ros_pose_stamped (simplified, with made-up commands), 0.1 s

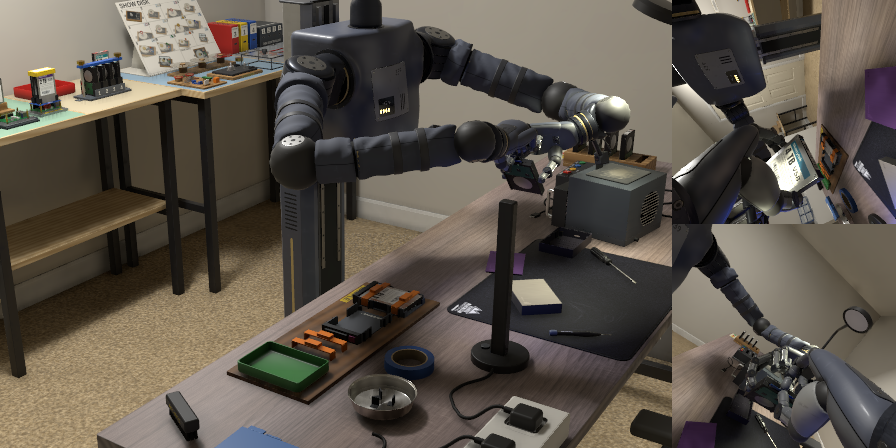R 482 -83 255, -5 61 -79, -3 79 61, 0, tips 18 37 107, 19 53 107, 7 44 65, -9 41 57, -21 39 53. L 482 -41 219, 5 -89 -45, 100 6 -1, 63, tips 15 -8 125, 24 -86 126, 8 -87 125, -10 -43 56, -22 -42 51. Base. Camera 1332 -1644 798, -60 72 -36, 77 64 -1
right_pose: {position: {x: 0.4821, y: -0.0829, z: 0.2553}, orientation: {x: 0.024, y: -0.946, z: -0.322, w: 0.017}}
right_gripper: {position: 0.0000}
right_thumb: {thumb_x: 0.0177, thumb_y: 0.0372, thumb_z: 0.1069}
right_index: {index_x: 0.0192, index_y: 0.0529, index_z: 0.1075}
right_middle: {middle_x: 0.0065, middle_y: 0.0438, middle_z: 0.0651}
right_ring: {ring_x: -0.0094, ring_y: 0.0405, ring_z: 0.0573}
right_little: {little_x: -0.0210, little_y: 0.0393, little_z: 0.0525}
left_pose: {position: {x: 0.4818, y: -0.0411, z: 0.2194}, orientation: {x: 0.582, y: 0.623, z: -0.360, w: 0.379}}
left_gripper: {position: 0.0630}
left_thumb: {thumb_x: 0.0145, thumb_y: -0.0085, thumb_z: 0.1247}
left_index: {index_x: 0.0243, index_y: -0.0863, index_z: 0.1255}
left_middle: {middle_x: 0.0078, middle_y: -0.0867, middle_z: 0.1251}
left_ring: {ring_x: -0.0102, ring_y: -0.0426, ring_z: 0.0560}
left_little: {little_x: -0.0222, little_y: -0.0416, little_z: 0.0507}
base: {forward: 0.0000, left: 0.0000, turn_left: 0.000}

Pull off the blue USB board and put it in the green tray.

right_pose: {position: {x: 0.4827, y: -0.0857, z: 0.2588}, orientation: {x: 0.025, y: -0.946, z: -0.323, w: 0.017}}
right_thumb: {thumb_x: 0.0217, thumb_y: 0.0641, thumb_z: 0.0848}
right_index: {index_x: 0.0251, index_y: 0.0287, index_z: 0.0858}
right_middle: {middle_x: 0.0065, middle_y: 0.0438, middle_z: 0.0634}
right_ring: {ring_x: -0.0095, ring_y: 0.0408, ring_z: 0.0569}
right_little: {little_x: -0.0208, little_y: 0.0397, little_z: 0.0520}
left_pose: {position: {x: 0.4815, y: -0.0413, z: 0.2199}, orientation: {x: 0.582, y: 0.622, z: -0.361, w: 0.379}}
left_gripper: {position: 0.0482}
left_thumb: {thumb_x: 0.0181, thumb_y: -0.0585, thumb_z: 0.1097}
left_index: {index_x: 0.0222, index_y: -0.0616, index_z: 0.1224}
left_middle: {middle_x: 0.0064, middle_y: -0.0597, middle_z: 0.1182}
left_ring: {ring_x: -0.0103, ring_y: -0.0428, ring_z: 0.0558}
left_little: {little_x: -0.0217, little_y: -0.0417, little_z: 0.0510}
